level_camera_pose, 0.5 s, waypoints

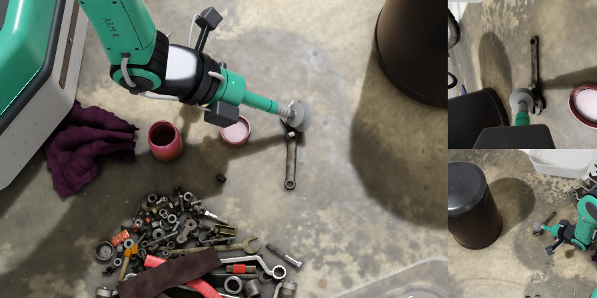R 73 873 347, 78 62 -6, -62 78 5, 40. Camera 895, -5 94 33, 100 5 0
R518718337578562494438578505040

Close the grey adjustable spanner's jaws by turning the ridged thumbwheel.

R520722338578562494438578505040
